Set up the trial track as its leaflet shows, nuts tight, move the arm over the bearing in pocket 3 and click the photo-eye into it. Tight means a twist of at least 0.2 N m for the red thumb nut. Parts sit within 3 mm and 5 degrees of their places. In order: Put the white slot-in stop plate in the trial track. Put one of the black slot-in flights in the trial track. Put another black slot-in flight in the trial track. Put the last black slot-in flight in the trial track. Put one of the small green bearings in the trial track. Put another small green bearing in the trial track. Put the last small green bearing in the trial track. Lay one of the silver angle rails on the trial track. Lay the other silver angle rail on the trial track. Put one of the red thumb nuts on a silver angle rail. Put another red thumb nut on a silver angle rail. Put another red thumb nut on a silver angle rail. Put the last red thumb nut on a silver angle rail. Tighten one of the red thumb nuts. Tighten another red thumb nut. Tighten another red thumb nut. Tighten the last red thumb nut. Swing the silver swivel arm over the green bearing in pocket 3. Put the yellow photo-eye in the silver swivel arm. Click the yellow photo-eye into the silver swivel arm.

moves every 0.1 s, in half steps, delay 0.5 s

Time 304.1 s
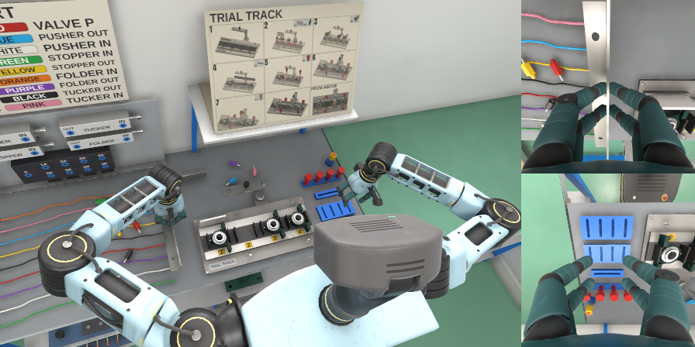C557 R612741383500600500405500468039t518472631i519527631m481528631r481472631e672678336 L477751362500600501592499539000t519506630i519493631m481493631r481507630e440673298

L650492475499416498500e566502577
L649494473499414498500
L649494473499414498500
R499498498 L649494473499416498500
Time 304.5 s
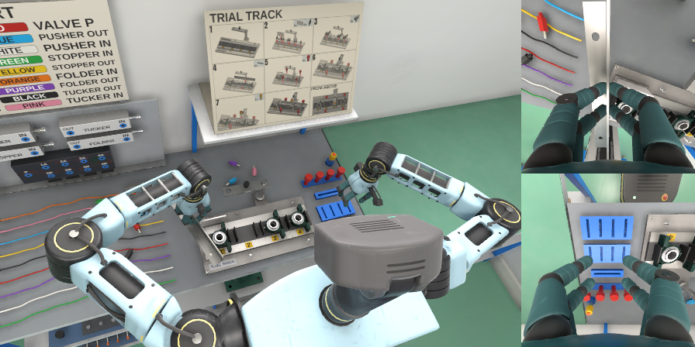C557 R612741383500600500405500468039t518472631i519527631m481528631r481472631e672679337 L499746359499600500568500574000t519506630i519493631m481493631r481507630e445670306

L649494473501416497500
L644504475501418497500
L633522477501424497500
L607542479499438498500
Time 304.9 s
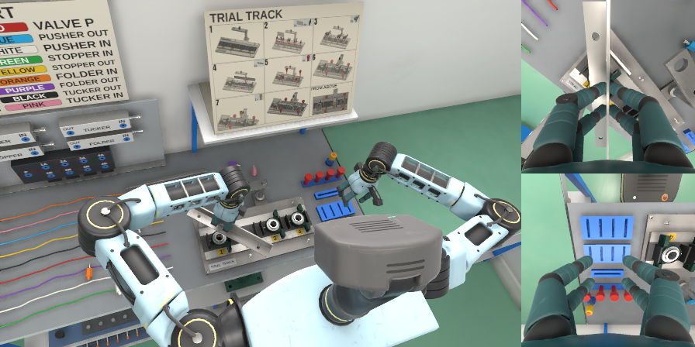C557 R612741383500600500405500468039t518472631i519527631m481528631r481472631e672679337 L523745355499600500527500596000t519506630i519493631m481493631r481507630e456671318

L571560485499458498500
L537558492501476497500
L515538495
L503518497502496499500
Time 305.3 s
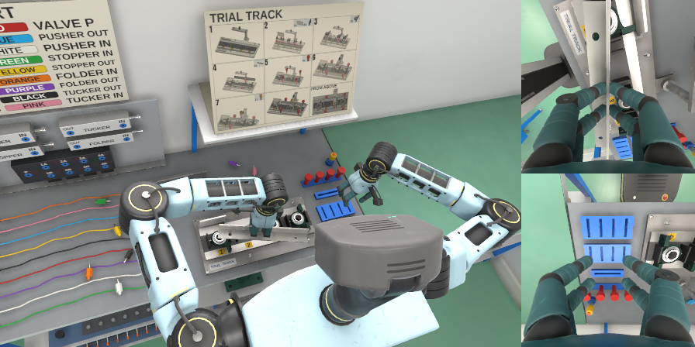C557 R612741383500600500405500468039t518472631i519527631m481528631r481472631e672679337 L543746353499600500488500599000t519506630i519493631m481493631r481507630e473674328

hold
hold
hold
L499510498495500497500
